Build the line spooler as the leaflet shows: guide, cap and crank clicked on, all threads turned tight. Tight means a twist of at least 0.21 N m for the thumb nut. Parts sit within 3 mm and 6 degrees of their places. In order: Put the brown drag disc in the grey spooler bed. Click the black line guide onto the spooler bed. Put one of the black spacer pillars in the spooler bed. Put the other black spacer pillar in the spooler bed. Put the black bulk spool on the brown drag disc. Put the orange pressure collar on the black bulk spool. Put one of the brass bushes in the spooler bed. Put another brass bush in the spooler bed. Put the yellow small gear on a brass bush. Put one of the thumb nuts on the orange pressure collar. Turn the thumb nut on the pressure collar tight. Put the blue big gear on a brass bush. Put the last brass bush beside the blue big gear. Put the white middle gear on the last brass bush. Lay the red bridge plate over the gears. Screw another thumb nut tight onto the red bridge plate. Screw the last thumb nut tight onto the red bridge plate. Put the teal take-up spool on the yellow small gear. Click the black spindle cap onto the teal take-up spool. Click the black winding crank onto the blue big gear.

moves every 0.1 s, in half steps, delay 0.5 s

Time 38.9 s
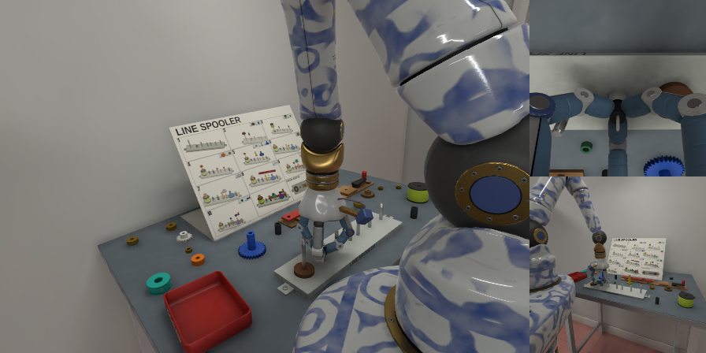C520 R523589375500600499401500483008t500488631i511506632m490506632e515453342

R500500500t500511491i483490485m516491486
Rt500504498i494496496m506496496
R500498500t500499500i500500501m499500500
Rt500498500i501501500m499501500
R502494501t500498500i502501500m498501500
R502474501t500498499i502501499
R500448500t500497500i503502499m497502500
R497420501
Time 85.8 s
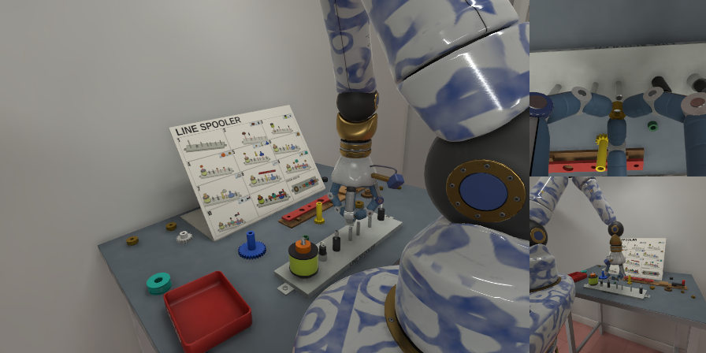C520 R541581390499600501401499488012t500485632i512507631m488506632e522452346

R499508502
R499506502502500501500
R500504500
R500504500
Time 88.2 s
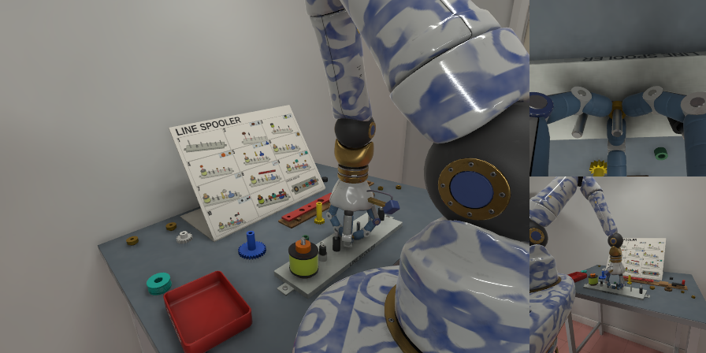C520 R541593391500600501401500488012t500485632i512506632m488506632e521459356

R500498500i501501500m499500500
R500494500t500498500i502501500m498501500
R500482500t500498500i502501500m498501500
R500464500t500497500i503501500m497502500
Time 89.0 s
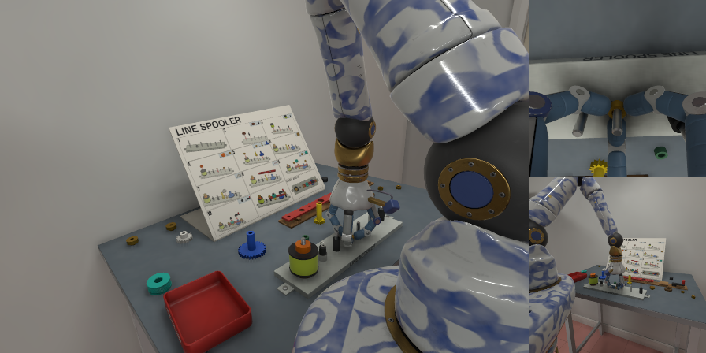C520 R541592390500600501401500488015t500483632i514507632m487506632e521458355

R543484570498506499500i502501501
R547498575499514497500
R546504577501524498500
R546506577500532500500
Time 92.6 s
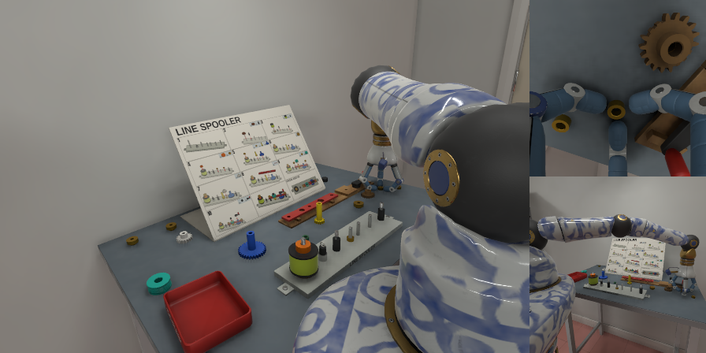C520 R584597463500600500436500577024t500480632i517510632m482510632e551514391

R500504500t500503500i496498500m504498500
Rt500499500i500500501m501499500
R500502500t500501499i498499498m502498498
Rt500503498i495497496m505497496
Rt500505497i492496495m507496495
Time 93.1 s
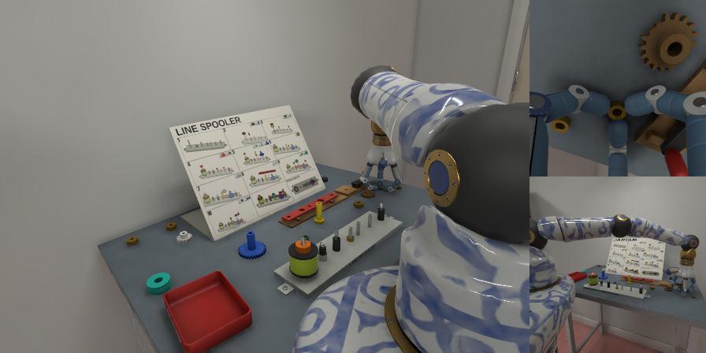C520 R584597463499600500436499577016t500484632i513508632m486509632e551514391

R500502500
R500502500i494497496
hold
R500502500
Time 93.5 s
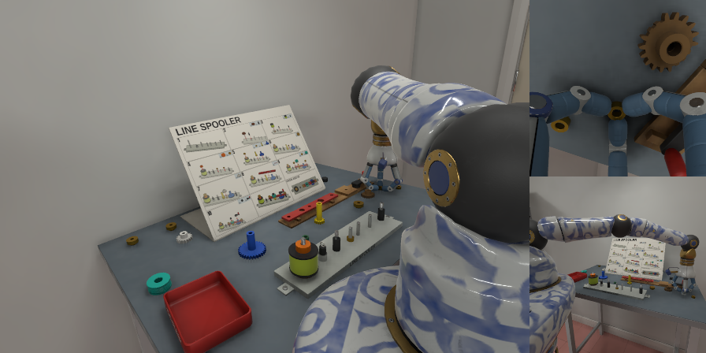C520 R584597463499600500436499577013t500485632i512507632m488507632e551514391

hold
R500504500
hold
R500502500
hold
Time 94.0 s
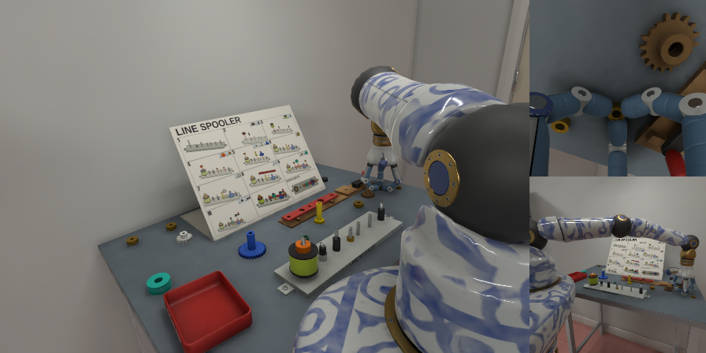C520 R584597463500600500436500577011t500486631i511506631m488507631e551514391

hold
R499490497i495497497m505497497
R497474494500498500500t500503499i496497498m504498498
R488460477500486500500t500502499i497497498
R479456456500474500500i497498498
R471460438500468500500m503498498
R465466423498466499500
R459474417498464499500e438418463
R460478416498464499500e446426458
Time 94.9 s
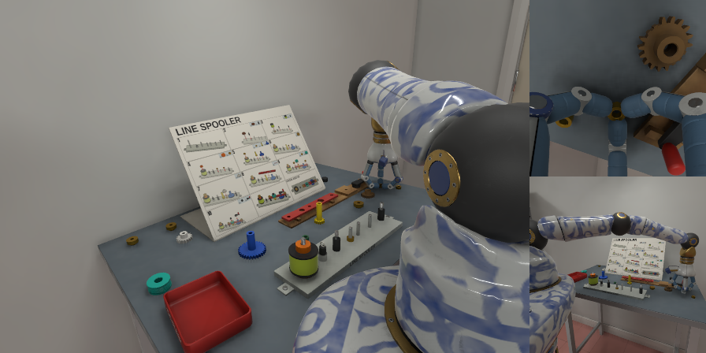C520 R584594462499600500435499576011t500485632i511506632m488507631e550512391

R460480416498464499500i497498498m503499499
R460480416498464499500
R460480416496464500500
R462480417496464500500
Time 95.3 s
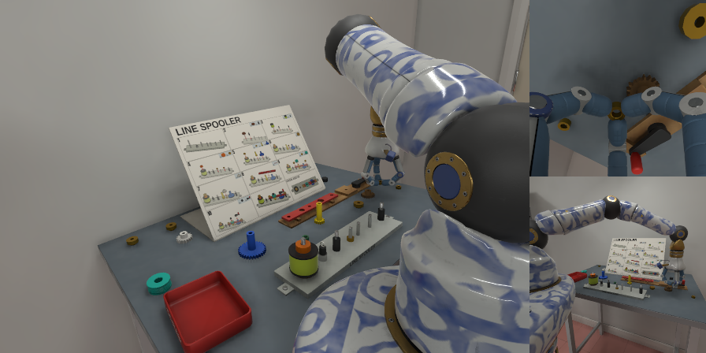C520 R577586449499600501419499559011t500485632i511506632m488507631e538493386

R462480417498464499500e479440444
R462482417498464499500e482444442
R463488419498464499500e490450444
R466496426497466501500
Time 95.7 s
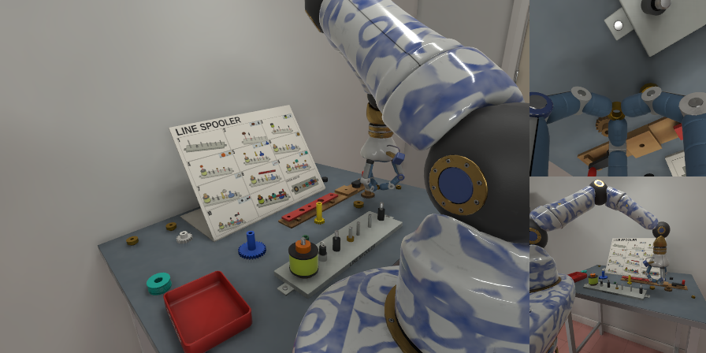C520 R569582431499600502407499536012t500485632i511506632m488507632e528477376

R473506446497472501500
R483516465498478499500m503498498
R493514484498488499500
hold
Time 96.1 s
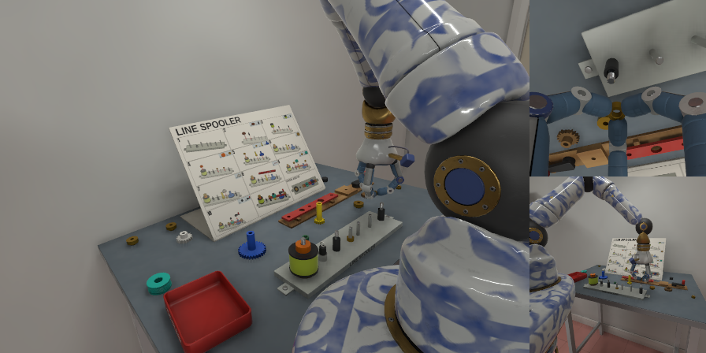C520 R561578413500600501401500511012t500485632i511506632m488507632e525464364

hold
hold
R500502500
R500508500
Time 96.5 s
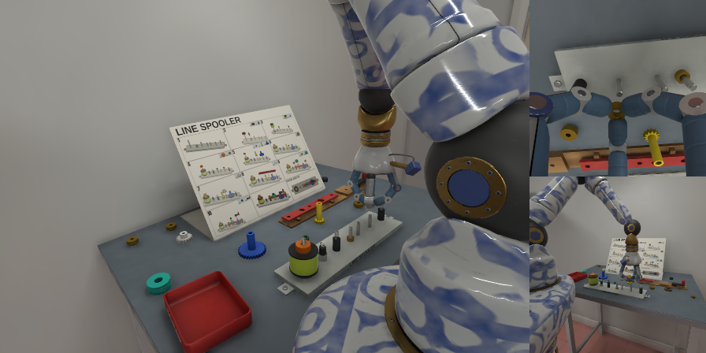C520 R556580403500600500400500492012t500485632i511506632m488507632e525458356

R500512500
R500512500502498501500
R497510501
R497510501
R499510502
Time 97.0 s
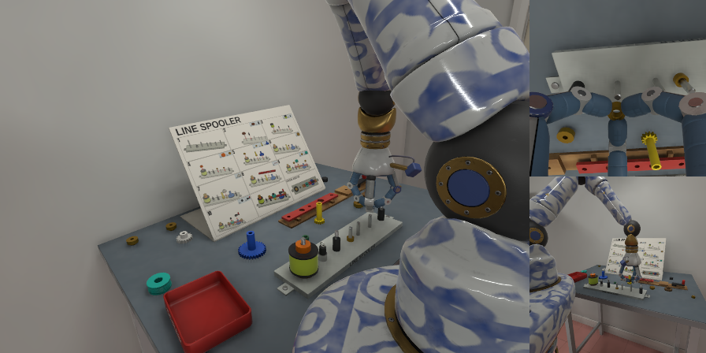C520 R556581403500600500400500491012t500485632i511506632m488507632e525458357

R500508500
R501506498
R501504498
R500504500
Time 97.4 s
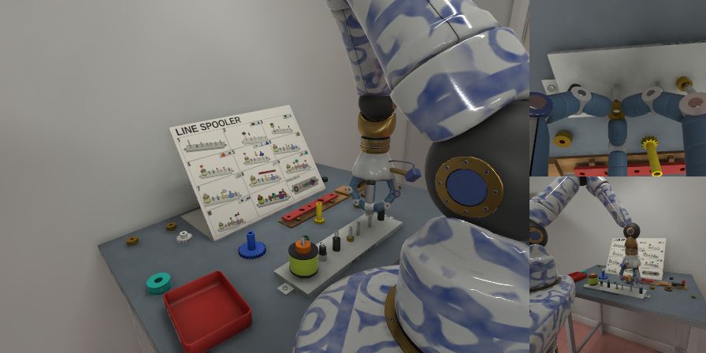C520 R556583403499600500400499490012t500485632i511506632m488507632e526459358

R500504500
R500506500
R500508500
R499510502
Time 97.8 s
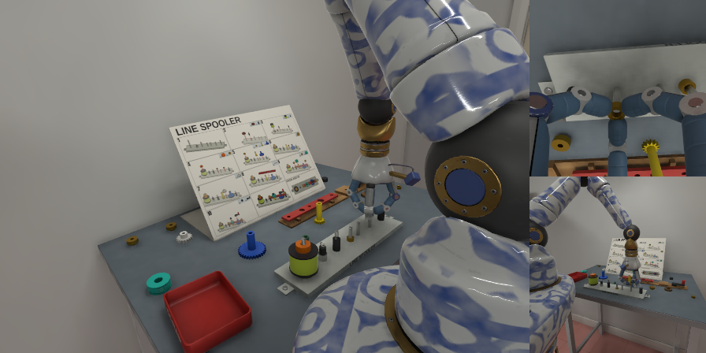C520 R556585403499600500400499490012t500485632i511506632m488507632e526460359

R499512502
R500512500
R500512500
R500512500t500501499i498499499m502498498
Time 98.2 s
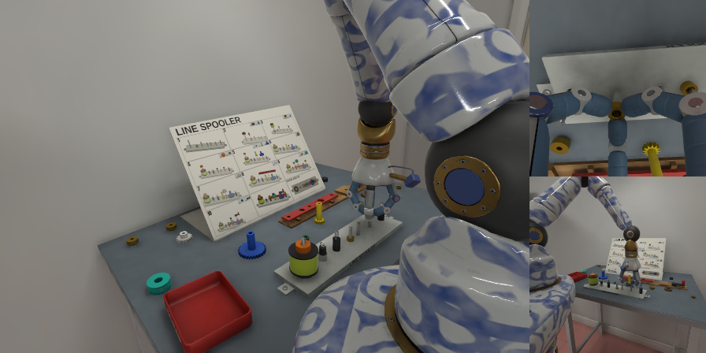C520 R556586403499600500400499490012t500485632i511506632m488507632e526460360

R500510500
R500510500t500502499
R500512500
R500510500
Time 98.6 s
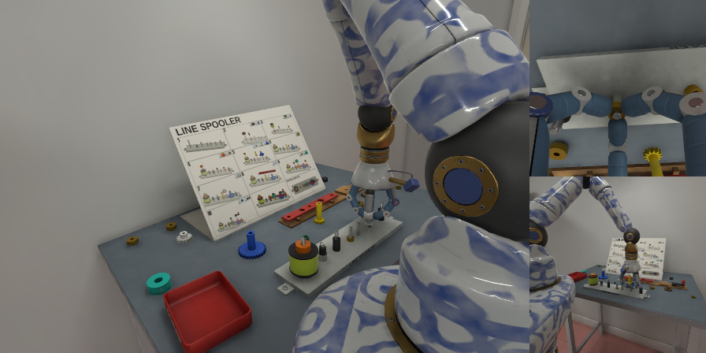C520 R556589403499600500400499490012t500485632i512506632m488507632e526461362

R500508500
R500508500i498498498
R500506500m503499498
R500504500i497498498
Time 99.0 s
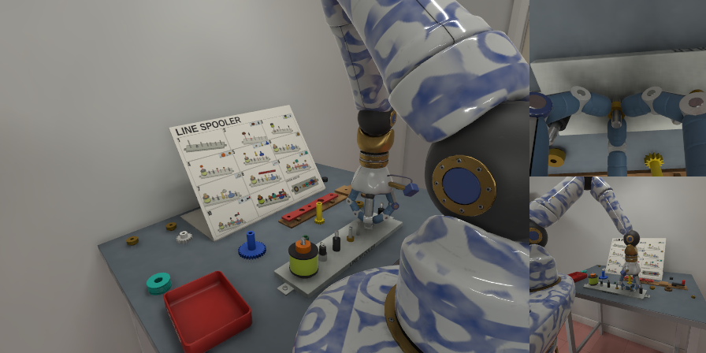C520 R556591403499600500400499490012t500485632i512506632m488506632e527463363

hold
hold
hold
R500498500t500501499i499499499m501499499
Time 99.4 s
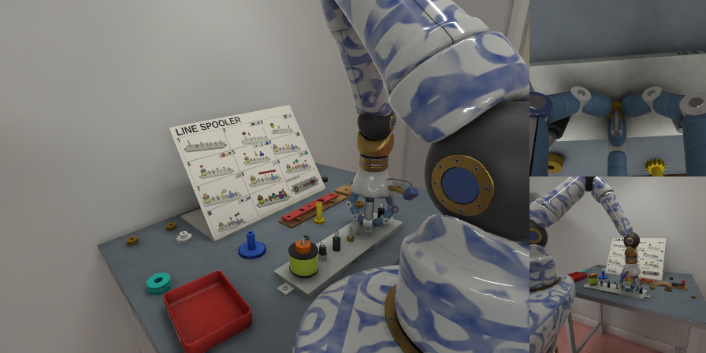C520 R556593403499600500400499490012t500485632i512506632m488506632e527464365

R500496500t500500499i499500500m501500500
Rt500499500i501500500m499500500
R500494500t500498500i502501500m498501500e492500498
R500478500t500498500i502501500m498501500e489492487
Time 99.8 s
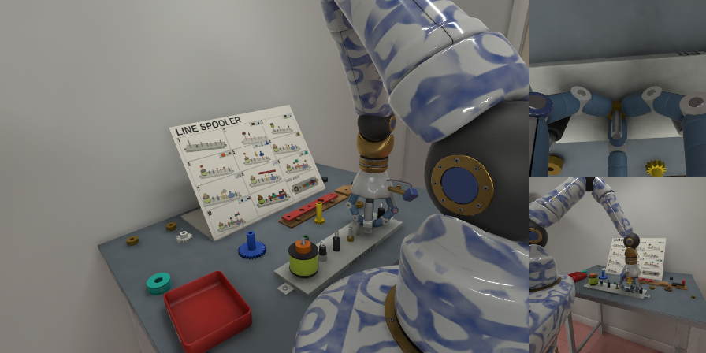C520 R556593403499600500400499490012t500485632i512506632m488507631e527464365

R500458500t500497500i502501500m498501500
R501432498500502500500t500498500i503502500m498501500
R497418501i503503500m497502500
R473428515498502499500t500498501i503503501m497502501
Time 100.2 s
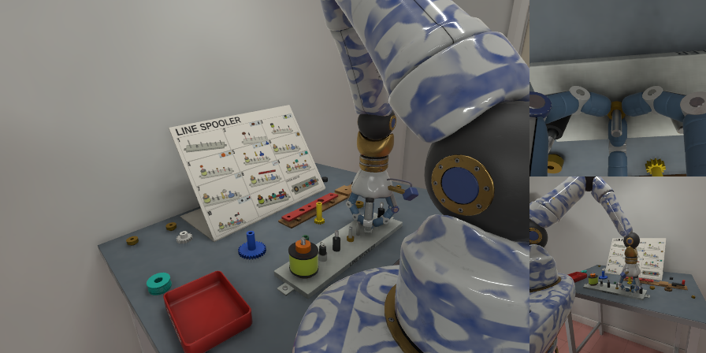C520 R556593403499600500400499490014t500484632i513506632m487507632e527464365

R447446530498502499500
R424474542e455512491
R414496546m499501500
R413512548500502500500
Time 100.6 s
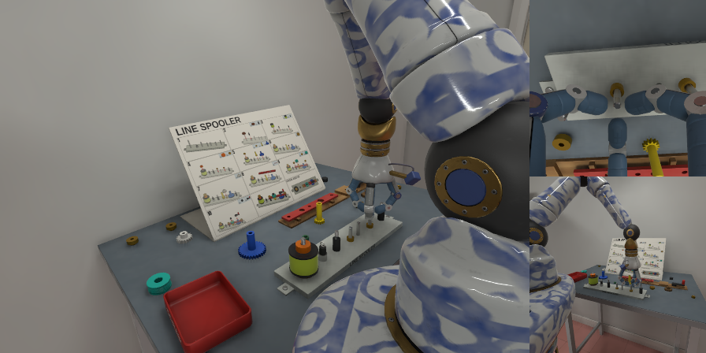C520 R556582403499600501400499491019t500481632i515508632m485508632e525460359

R424518542
R444526530500502500500
R465530517
R485520510
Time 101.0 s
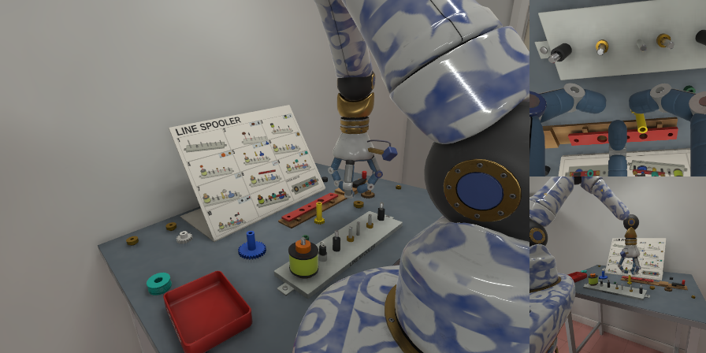C520 R544573410500600500400500492025t500479633i518510633m483510632e520457352

hold
hold
R501500498
R499502497
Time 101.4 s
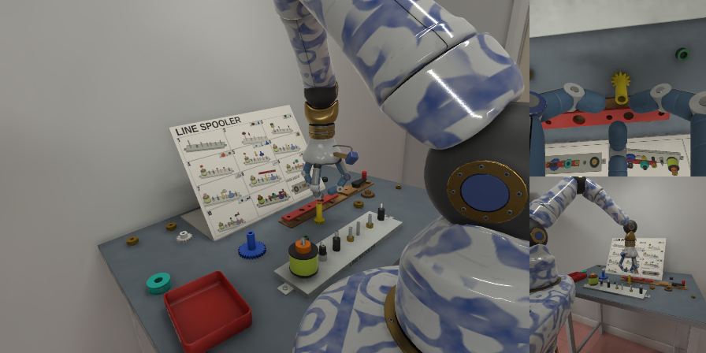C520 R530577417501600500400501493025t500479633i518510633m482511632e511463356

R499518497
R499534497t500501500i499500500e494516515
R501540498499498502500t500503499i497498498m503498499e495520518
R500534500t500501500i499500500m501499500
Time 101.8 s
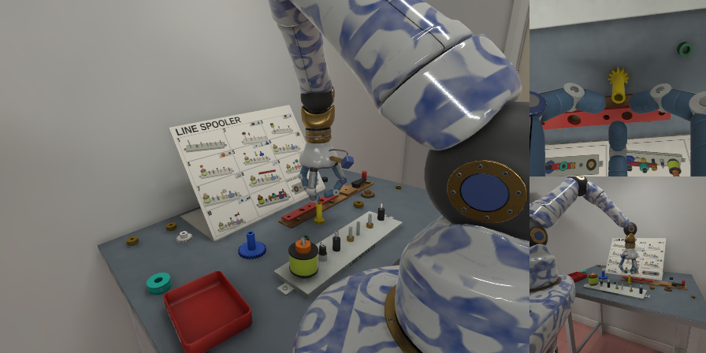C520 R529579418500600500400500494025t500479633i518510633m482511632e510465357

R500520500
hold
Ri501500500
hold
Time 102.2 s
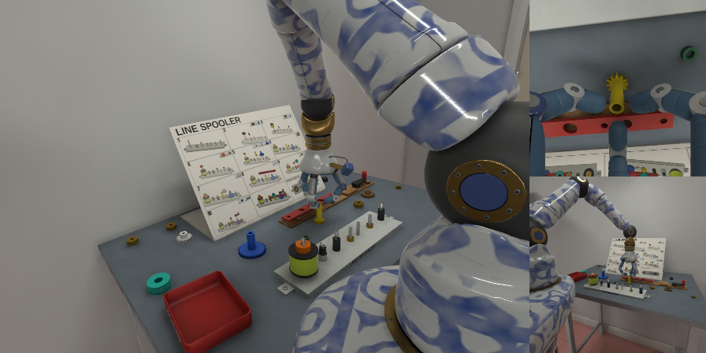C520 R528584418500600500400500494025t500480633i517510633m482511632e510467359

Rt500502500i498498500m502499500
R500500500t500501499i498499499m502499499
R500502500t500504498i495497497m505497497
Rt500504500i497498500m503498500
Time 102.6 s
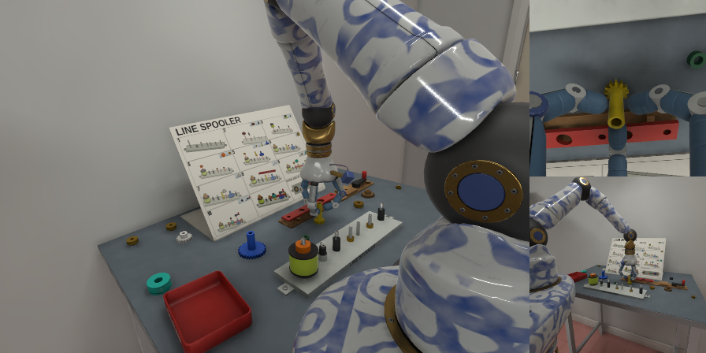C520 R528588418499600500400499493023t500481633i516510633m483510632e510469361

Ri497498501m503498501
Rt500503501i498499502m502499502
Rt500504501i496498501m503498501
Rt500499500i496498500m499501500
Rt500501499i497499498m503499498
Rt500504496i494496494m507496495
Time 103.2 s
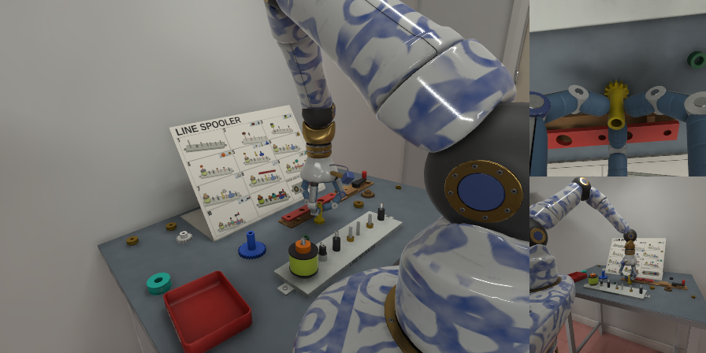C520 R528588418499600500400499493015t500484631i513507631m487507631e510469361

Rt500506496i494496494m508495494
Rm507496495
Ri495497496m506496496
hold
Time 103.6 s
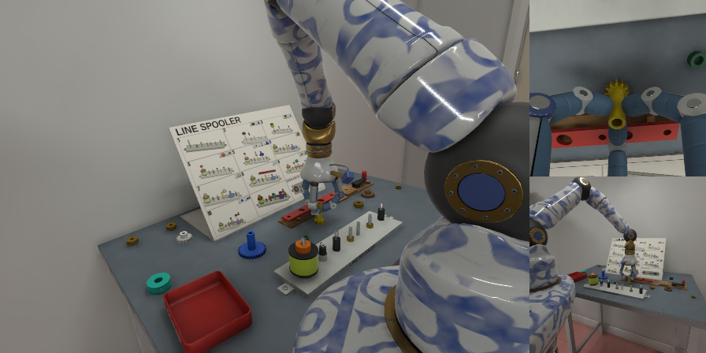C520 R528588418499600500400499493011t500486633i511506633m487507633e510469361

Ri494497496
R500496500
R503482495m507495496
R505464487t500506497i493497496
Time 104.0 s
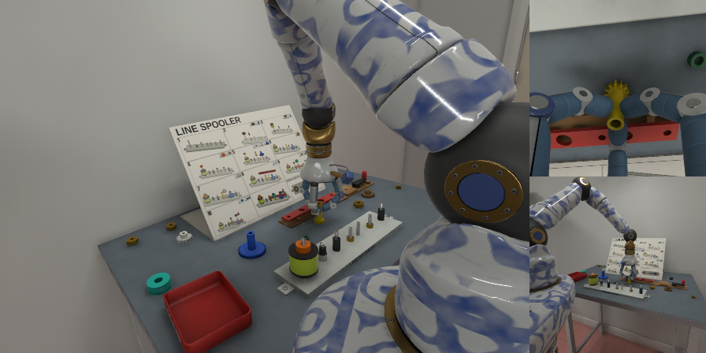C520 R528588418499600500400499493009t500486632i510505631m489506631e510469361

R514450467500498500500m507495495
R523448447i493496495
R531450433500498500500t500506496i492495494m508494494
R533452425500496500500t500507495m509494493
R534460423i491495494e529450436
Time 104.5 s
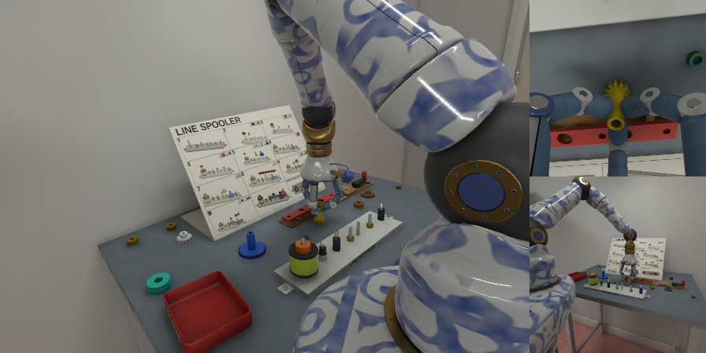C520 R529587417499600500400499493009t500486632i510505631m489506631e510468360

R534470427498498499500
R525490443
R517508461497498498500
R508510482
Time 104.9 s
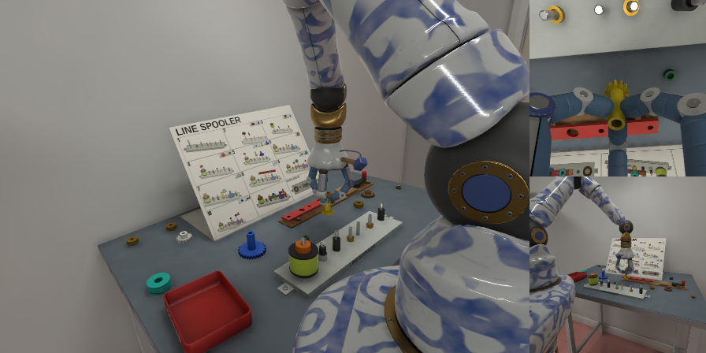C520 R533576408499600501400499492009t500487632i510505632m489506632e515458350

R504504493498498499500
hold
R500500500
R499500502500502500500i491496494m508493494
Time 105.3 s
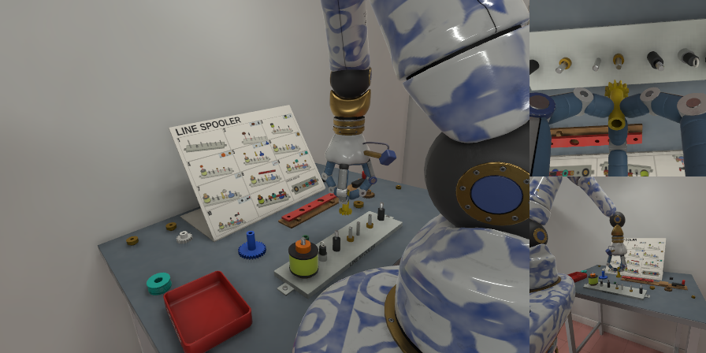C520 R539570393499600501401499490009t500487632i510505632m489506632e521449339

R502504501500512500500
R504506500499522502500
R502506501499518502500
hold
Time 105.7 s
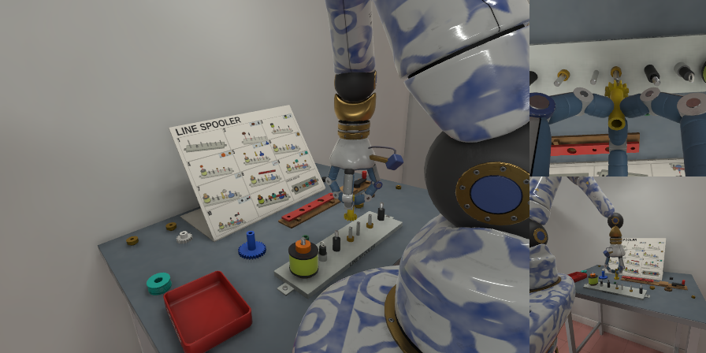C520 R540571390499600500401499489009t500487632i510505632m489506632e522448338

hold
hold
R500502500
R501506498
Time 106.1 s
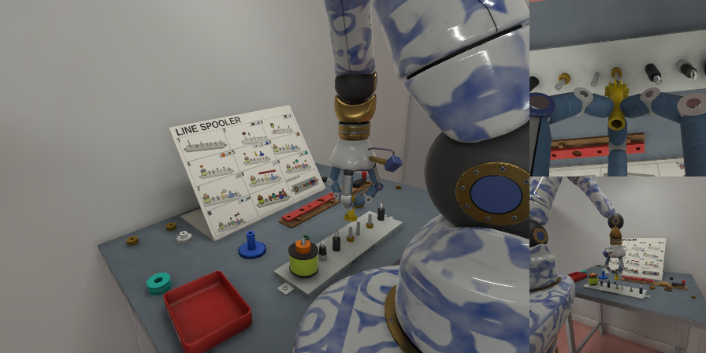C520 R541572390499600500400499497009t500487632i510506632m489506632e521449339

R501510498501498498500
R500510500
R500512500502498501500
R500512500
R501512498
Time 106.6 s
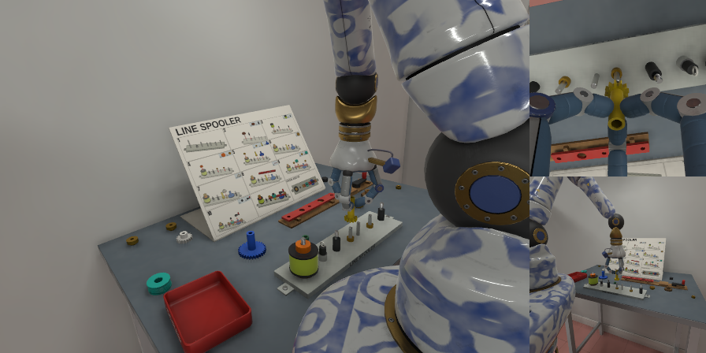C520 R541573391499600500400499500009t500487632i510506632m489506632e521449340

R498512499
R500510500
R500510500
R500512500
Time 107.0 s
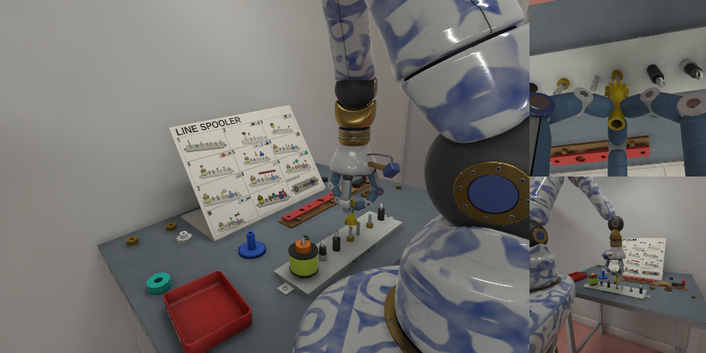C520 R541575391499600500400499499009t500487632i510506632m489506632e521450341

R500512500
R500510500
R500510500
R500512500
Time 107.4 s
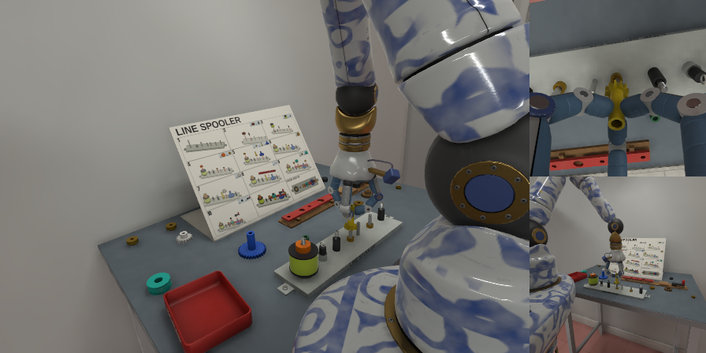C520 R541577390499600501400499498009t500487632i510506632m489506632e521451343

R500512500
R500508500
R500506500
hold
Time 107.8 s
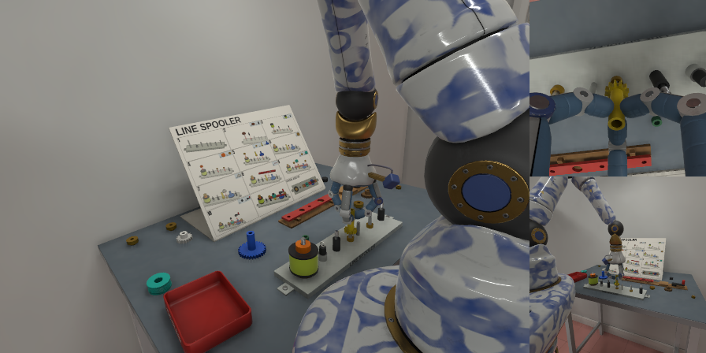C520 R541580390499600500400499499009t500487632i510506632m489506632e520452345

R500502500
hold
hold
hold
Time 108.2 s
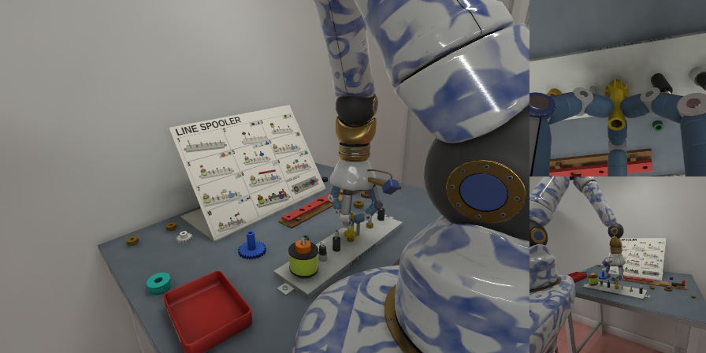C520 R541582390499600500400499499009t500487632i510506632m489506632e520453347

R500498500t500503498i496498497m504496497
Rt500501500i499500500m501500500
R500496500t500499500i501500500m499500500
Rt500498500i501501500m499501500
Rt500498499i502501499m498501499
R500494500t500497499i502501499m498501499
R500474500t500494500i506504500m495503500e495490481
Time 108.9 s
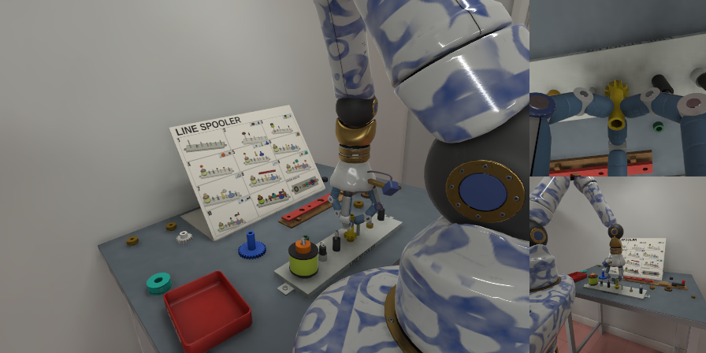C520 R541583390499600501400499499009t500487632i510506632m489506632e520454348

R500452500t500495501e498480462
R500424500i504503501e510468441
R498406499
R482404499498500499500
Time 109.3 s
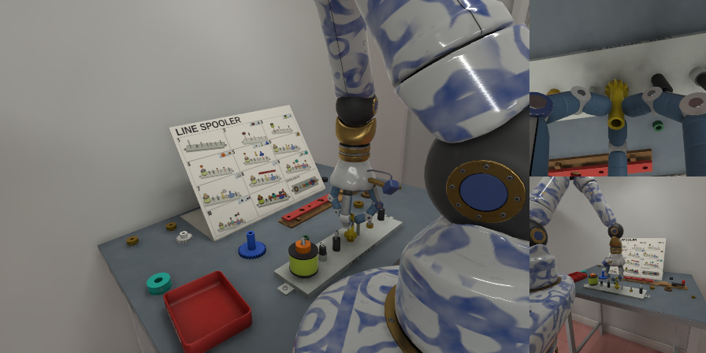C520 R541582390499600501400499499013t500485632i512506632m487507632e520453347

R462416502t500498500i503501500m498502500
R429444504t500493500i507504500m493504500
R403474505e473502475
R389492506500502500500e454512488
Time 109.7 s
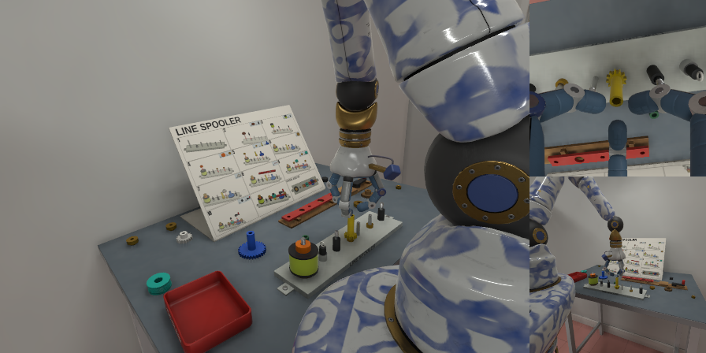C520 R541573391499600501400499498024t500479632i517510632m483510632e521449339

R387498505500504500500e448516491
R388500503500508500500
R388500503500510500500
R388500503502510501500
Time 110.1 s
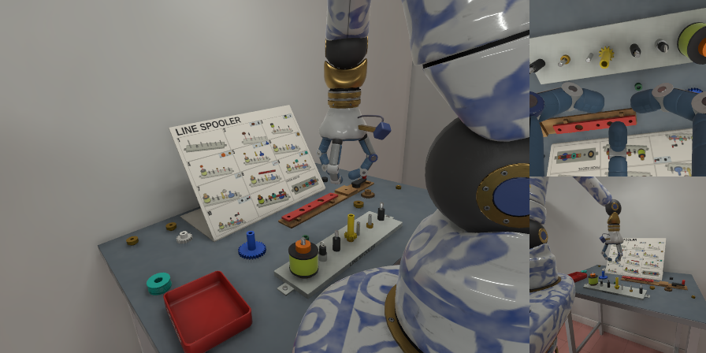C520 R533556391499600501400499498030t500476632i520511632m480512632e526443326

R390500504502510501500
R390500504502512501500e439534493
R389500506503512499500
R387500505503510499500
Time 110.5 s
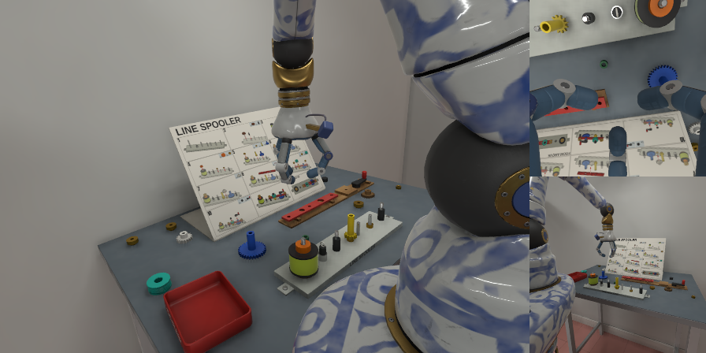C520 R510555392500600501400500502040t500472632i524514632m476514632e515446324

R389502506502510501500
R391504510502510501500
R392508517502512501500e444558514
R397516527502512501500
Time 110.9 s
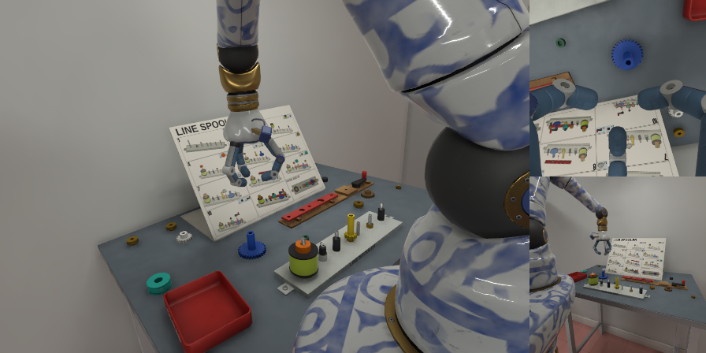C520 R486555393501600502400501510040t500472633i524514632m476514632e503453323

R403526537502510501500
R413536552502510501500
R425546563503512502500
R441560572503512502500
